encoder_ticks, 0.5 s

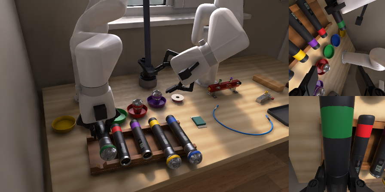R joints -86 -30 84 136 39 55 147, 463 -315 121, -2 3 -100, -7 100 3, 34. L joints 15 6 19 121 62 60 -39, 398 -80 240, -29 -75 -59, -44 -45 78, 72. Camera 1023 -362 585, -81 27 -52, 30 95 4
1067,1710,3009,3599,2495,2679,3726,34,2218,2119,2259,3420,2759,2728,1602,72

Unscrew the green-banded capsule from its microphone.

1346,1757,2705,3670,2552,2770,3318,0,2204,2121,2274,3421,2759,2727,1007,72
